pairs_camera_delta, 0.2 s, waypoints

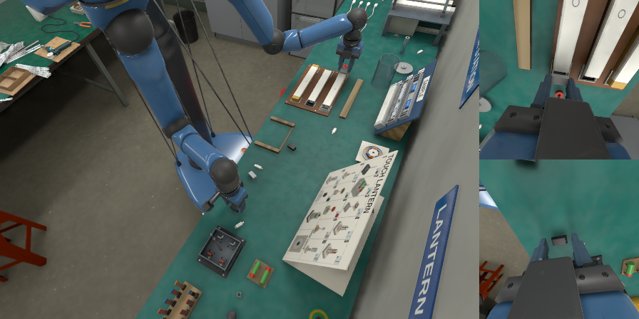R -16 154 951, 12 54 84, 81 44 -40, 47. L 468 -408 1228, 12 54 83, -86 -36 36, 32. Base. Camera 908, -12 -54 -83

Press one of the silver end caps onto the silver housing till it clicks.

R: position x=+0 y=+0 z=+0 | L: position x=+1 y=+2 z=+3 rotation rx=+0.0 ry=+0.0 rz=+0.0 grip=-10 | base forward=+0 left=+0 turn_left=+0.0
